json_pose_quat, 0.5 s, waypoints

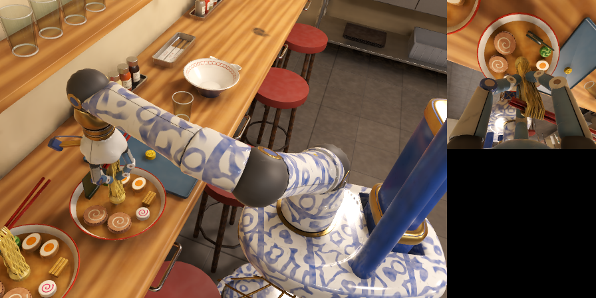R 541 74 1058, -3 -11 -99, -29 -95 12, 11, tips 0 -9 145, 15 8 146, -14 7 146. Base. Camera 324 642 1721, -3 -72 -69, -99 -7 11
{"arm": {"position": [0.541, 0.074, 1.058], "rotation": [0.058, 0.987, -0.149, -0.007], "gripper": 0.011, "thumb": [0.000, -0.009, 0.145], "index": [0.015, 0.008, 0.146], "middle": [-0.014, 0.007, 0.146]}, "base": [0.000, 0.000, 0.000]}

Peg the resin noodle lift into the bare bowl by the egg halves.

{"arm": {"position": [0.541, 0.074, 1.044], "rotation": [0.056, 0.987, -0.149, -0.006], "gripper": 0.000, "thumb": [0.000, -0.001, 0.141], "index": [-0.002, 0.001, 0.137], "middle": [0.003, 0.001, 0.137]}}
